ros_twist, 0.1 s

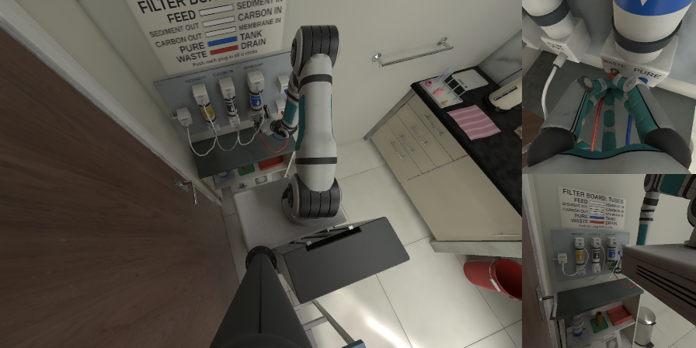R 608 -14 179, 73 38 -57, -24 -65 -73, 8, tips 0 -12 147, 12 -4 148, 7 10 147, -7 11 147, -12 -4 147. Base. Camera -5 169 1013, 34 -11 -93, -31 -95 0

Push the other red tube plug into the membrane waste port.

twist: {linear: {x: 0.025, y: -0.006, z: 0.007}, angular: {x: 0.00, y: -0.07, z: -0.06}}
gripper: {position: 0.007}
thumb: {thumb_x: 0.000, thumb_y: 0.000, thumb_z: 0.000}
index: {index_x: 0.000, index_y: 0.000, index_z: 0.000}
middle: {middle_x: 0.000, middle_y: 0.000, middle_z: 0.000}
ring: {ring_x: 0.000, ring_y: 0.000, ring_z: 0.000}
little: {little_x: 0.000, little_y: 0.000, little_z: 0.000}
cmd_vel: {linear: {x: 0.000, y: 0.000}, angular: {z: 0.00}}
